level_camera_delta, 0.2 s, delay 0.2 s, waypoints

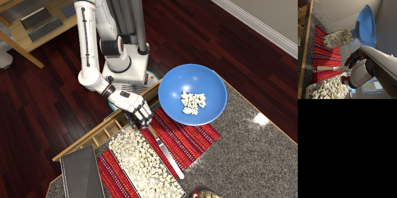R -92 711 157, 18 77 -61, 97 -24 -2, 42, tips 21 34 177, 30 98 178, 6 98 178, -18 99 173, -39 102 155. Camera 868, -6 93 35, 100 7 0

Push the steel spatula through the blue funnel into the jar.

R504532501496468514499t500500499i500500500m500500500l500500500
